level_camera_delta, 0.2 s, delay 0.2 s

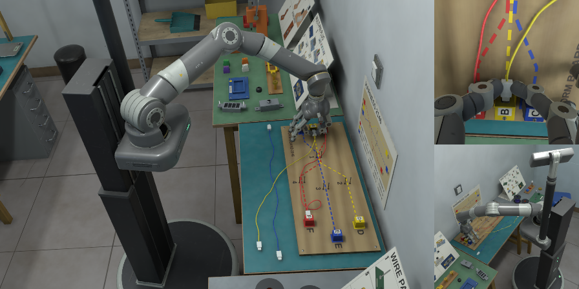R 275 1286 1402, 0 100 -2, -100 0 0, 8, tips 0 -17 174, 30 95 176, 0 15 176, -30 95 176. Base. Camera 2130, -7 68 73, 99 11 0

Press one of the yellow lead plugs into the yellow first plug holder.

R500500505500500500492t500533482i500500500m500451466r500500500 B500500500
